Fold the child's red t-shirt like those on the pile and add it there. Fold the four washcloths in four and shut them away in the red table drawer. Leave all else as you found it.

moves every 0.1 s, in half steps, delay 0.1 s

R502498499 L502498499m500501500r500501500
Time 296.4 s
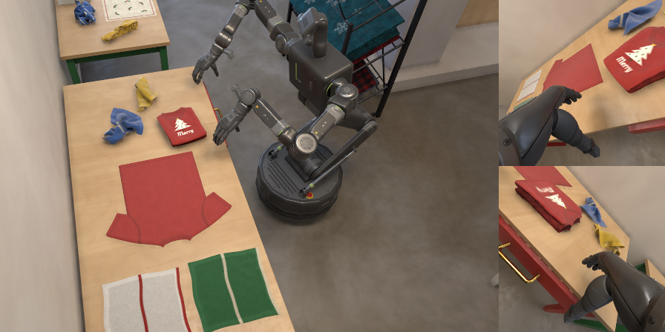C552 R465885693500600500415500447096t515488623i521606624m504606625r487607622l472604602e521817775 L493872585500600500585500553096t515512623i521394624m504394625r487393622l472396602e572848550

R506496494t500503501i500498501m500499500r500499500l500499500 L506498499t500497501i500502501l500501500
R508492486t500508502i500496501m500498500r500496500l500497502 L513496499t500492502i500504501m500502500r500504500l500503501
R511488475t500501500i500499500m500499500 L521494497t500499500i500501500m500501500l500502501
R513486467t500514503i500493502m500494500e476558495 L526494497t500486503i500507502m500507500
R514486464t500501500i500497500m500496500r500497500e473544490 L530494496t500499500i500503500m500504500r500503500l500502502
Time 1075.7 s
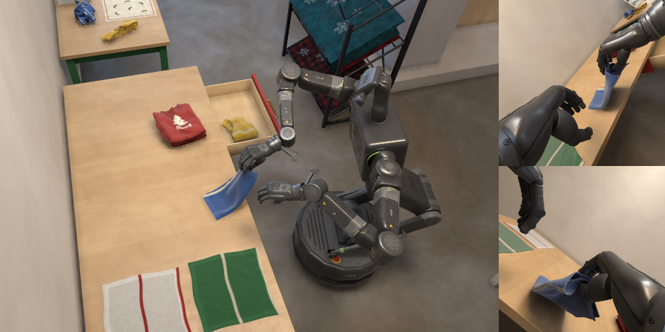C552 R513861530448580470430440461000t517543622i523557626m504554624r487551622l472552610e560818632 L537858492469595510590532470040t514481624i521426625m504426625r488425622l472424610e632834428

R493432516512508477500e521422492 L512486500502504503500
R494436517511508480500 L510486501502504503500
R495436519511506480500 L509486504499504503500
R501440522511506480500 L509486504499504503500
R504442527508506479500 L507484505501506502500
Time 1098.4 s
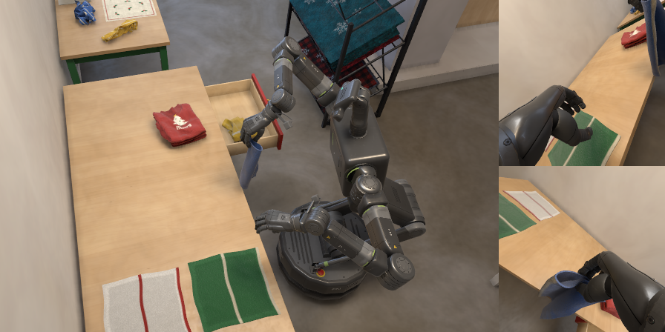C552 R517836542490599496407490465000t517543622i523557625m504554624r487551622l472552610e553791633 L533851456471595510590531470040t514481624i521426625m504426625r488425622l472424610e635834408

hold
hold
hold
hold
hold
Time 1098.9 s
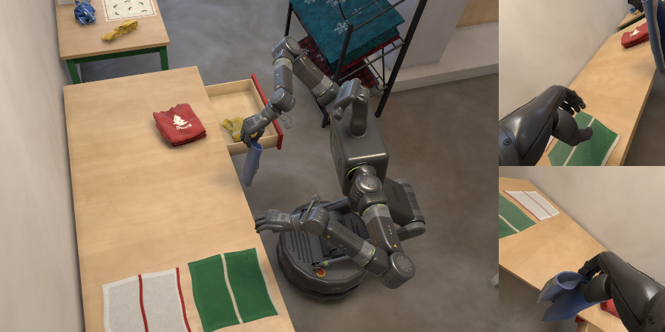C552 R517836542490599497407490465000t517543622i523557625m504554624r487551622l472552610e552791632 L533851456471595510590531470040t514481624i521426625m504426625r488425622l472424610e635834409

hold
hold
hold
hold
hold
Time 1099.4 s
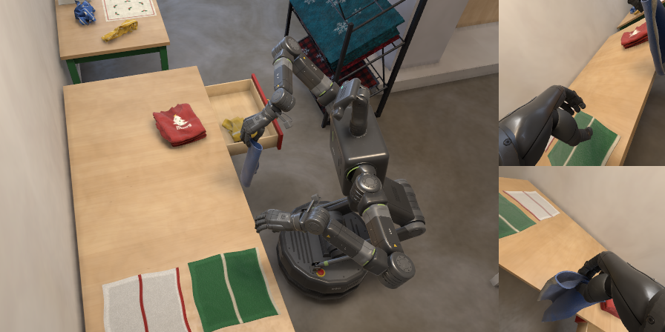C552 R517836542490599496407490465000t517543622i523557625m504554624r487551622l472552610e553791632 L533851456471595510590531470040t514481624i521426625m504426625r488425622l472424610e635834409

hold
hold
hold
hold
hold
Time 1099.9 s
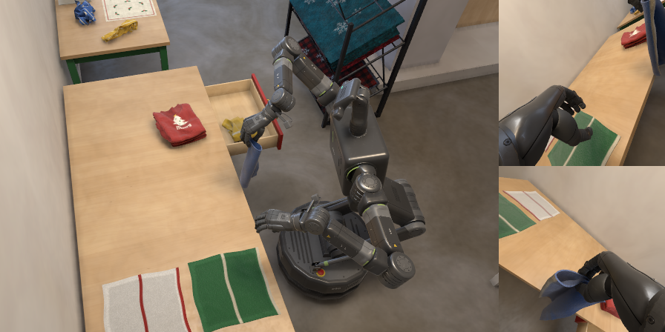C552 R517836542490599496407490465000t517543622i523557625m504554624r487551622l472552610e552791632 L533851456471595510590531470040t514481624i521426625m504426625r488425622l472424610e635834409

hold
hold
hold
R506512503 L499500505
R510530506500502500500 L493502508500502500500
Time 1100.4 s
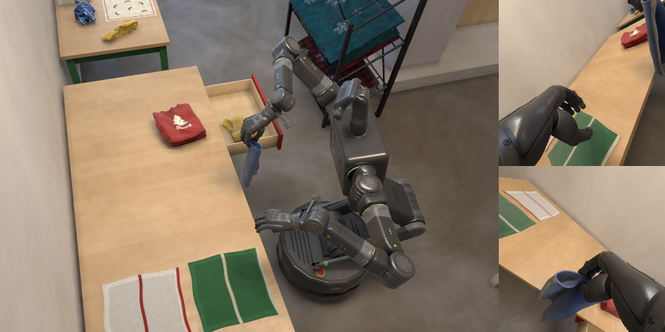C552 R518836542490599496407490465000t517543622i523557625m504554624r487551622l472552610e552791632 L533851456471595510590531470040t514481624i521426625m504426625r488425622l472424610e635834409

R515552510 L488504512500504500500
R518564511499502498500 L485504514500506500500
R517570509501504497500 L483506515499506498500
R514570508e487516494 L482506517499506498500
R510568506502504499500 L481506516499506498500
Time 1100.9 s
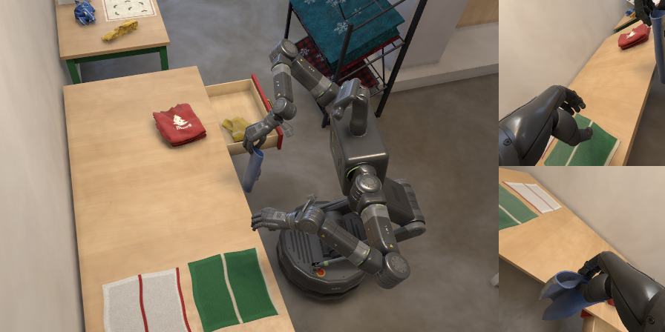C552 R521852544491600497406491468000t517543622i523557625m504554624r487551622l472552610e549796633 L529853459472595511589530466040t514481624i521426625m504426625r488425622l472424610e629834408

R507570505 L483506515500506500500
R504570502501502497500 L483506515498506501500
R498570501 L482506517498506501500
R495568499501500497500 L482506517
R493568500500500496500e480534486 L482506517500504500500
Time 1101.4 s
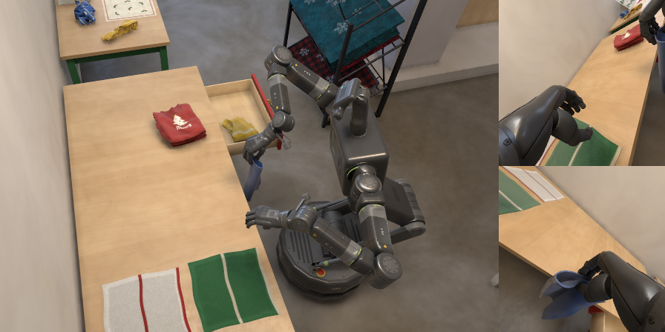C552 R521868544493600498405492469000t517543622i523557625m504554624r487551622l472552610e545802631 L525855462473596512587529462040t514481624i521426625m504426625r488425622l472424610e624834408

R490564499500500496500 L483506515500506500500
R489558497502500496500 L483506515500506500500
R486548496502500496500 L485504514500506500500
R484540496501500495500 L487504514
R479534496500500493500 L488504512499504498500
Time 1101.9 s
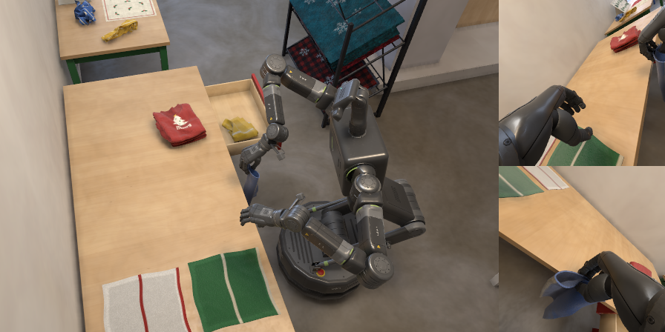C552 R518883543497600499405497469000t517543622i523557625m504554624r487551622l472552610e540812627 L520857466474596513586529458040t514481624i521426625m504426625r488425622l472424610e617835408

R475530494502500492500 L488502512500504500500
R470524492503500494500e491512480 L488502512500504500500
R466522490503500494500e492506482 L488502512500504500500
R464514491502500492500 L490502511498504501500
R466512490502500492500 L490504511500504500500
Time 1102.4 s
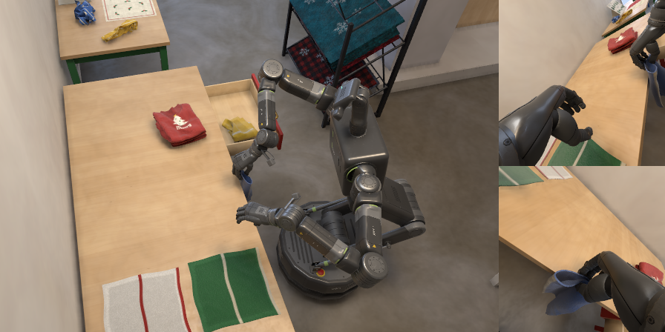C552 R510890540504600502405505469000t517543622i523557625m504554624r487551622l472552610e538815623 L517858468475596514584529454040t514481624i521426625m504426625r488425622l472424610e613835409

R467504491501500495500 L490504511500504500500
R469500490501500495500 L490504511
R469496490 L493502511500502500500
R469496490501500497500 L492500510500502500500
R469496490501500497500 L492502510498504501500
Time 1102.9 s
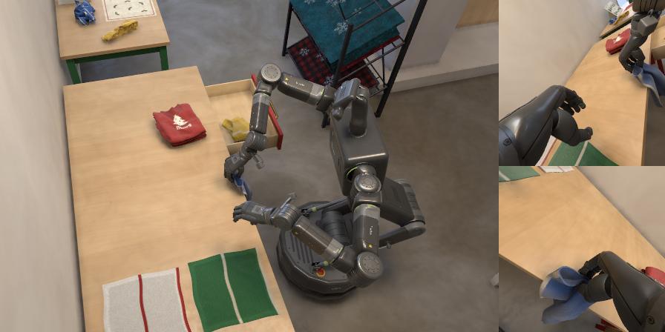C552 R503891538509600503405509469000t517543622i523557625m504554624r487551622l472552610e536817620 L514859470476596514583528453040t514481624i521426625m504426625r488425622l472424610e610836409

R469498490500500496500 L492502510
R467498491501500497500 L492502510499504498500
R468498493501500497500 L493500508
R474498492501500497500e496500477 L495500507500502500500
R481498495501500497500 L497500506
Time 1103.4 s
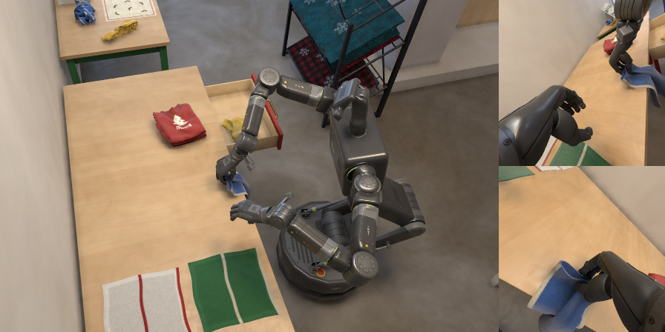C552 R494891535512599504406513469000t517543622i523557625m504554624r487551622l472552610e535819615 L512861472477596514582528450040t514481624i521426625m504426625r488425622l472424610e606836410

hold
R498496501
hold
hold
R501498502
